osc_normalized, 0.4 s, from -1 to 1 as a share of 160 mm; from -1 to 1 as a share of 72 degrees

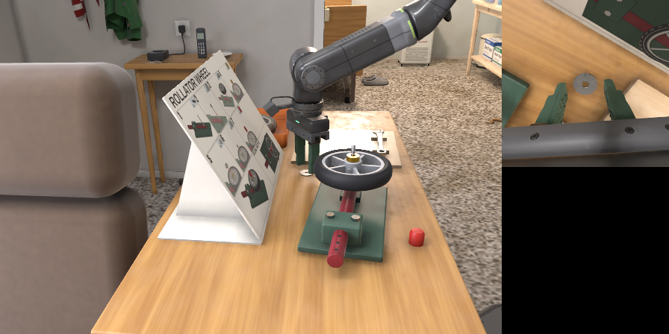R 696 -164 25, 0 0 -100, 28 -96 0, 46. Camera 952 790 457, -12 -91 -41, -99 15 -4

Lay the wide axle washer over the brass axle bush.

[-0.002, 0.001, -0.057, 0.000, 0.000, 0.000, 0.17]
